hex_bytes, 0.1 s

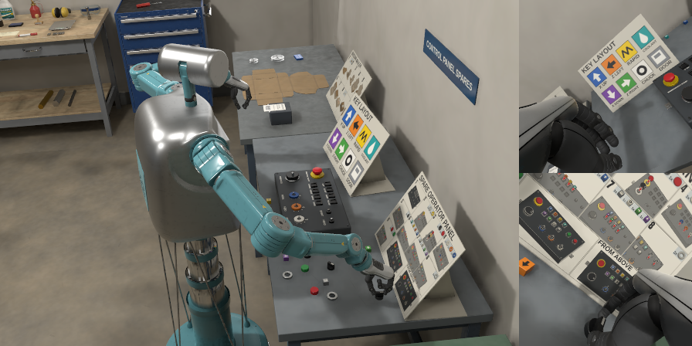R 301 1259 1294, 0 100 0, 100 0 -8, 9, tips 15 30 124, 16 64 125, 6 44 68. L -133 985 2126, 0 100 1, -95 0 -32, 8, tips 15 -35 125, 24 -58 125, 6 -59 126. Base. Camera 1304, -3 53 85, 100 6 0

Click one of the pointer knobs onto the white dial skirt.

8CB77D7778008028B5FFF8008008008008008008008007EE800800800800800800E8D800800800800800800800800800800800800
